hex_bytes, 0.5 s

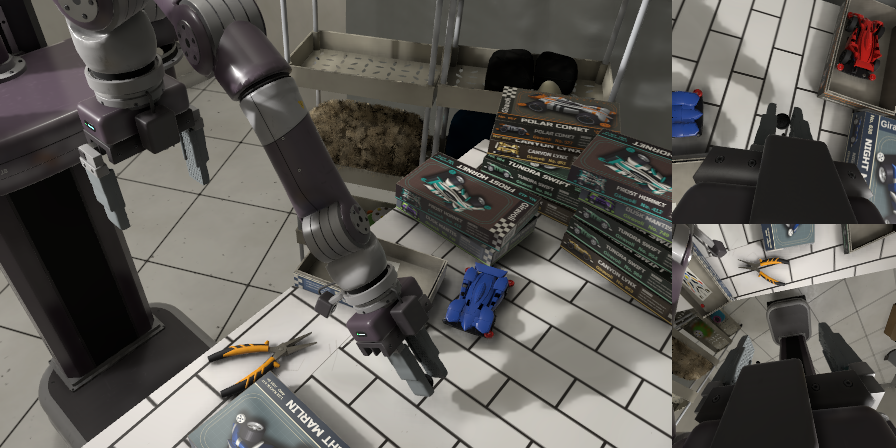R -200 387 488, 0 100 0, -68 0 -73, 94. L 107 617 398, 50 77 -40, -63 1 -78, 23. Camera 670, -1 67 74, 100 1 0

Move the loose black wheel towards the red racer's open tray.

7FF8048008008008000006EE9018D77438008D6FF8
